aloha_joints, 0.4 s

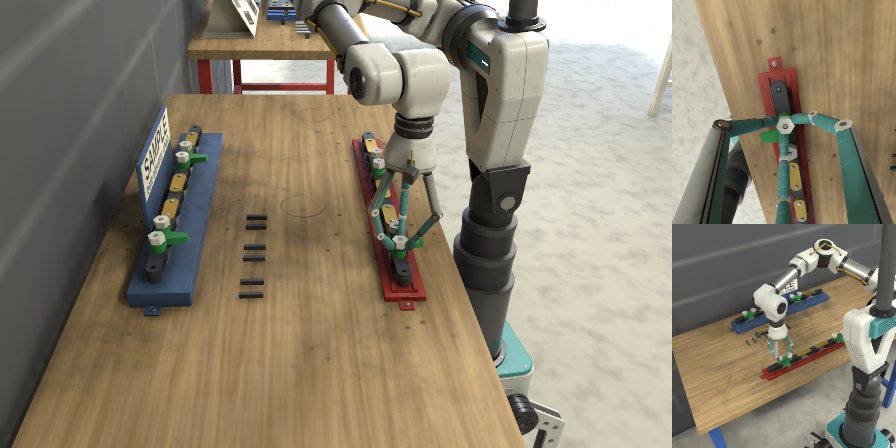R joints 117 -15 -98 90 -70 77 -32, 294 263 66, 1 0 -100, 69 -72 1, 18, tips 0 -15 199, 17 9 199, -11 7 199. Torso joints 275. Base. Camera 585 1130 666, -17 -83 -53, -98 18 3
[2.039, -0.260, -1.716, 1.576, -1.221, 1.344, -0.562, 0.11, 0.000, -0.015, 0.199, 0.017, 0.009, 0.199, -0.011, 0.007, 0.199, 0.275, 0.000, 0.000, 0.000]

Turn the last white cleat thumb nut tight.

[2.146, -0.278, -1.803, 1.572, -1.098, 1.253, 0.338, 0.02, 0.000, 0.003, 0.193, -0.006, -0.003, 0.190, 0.009, -0.006, 0.190, 0.275, 0.000, 0.000, 0.000]
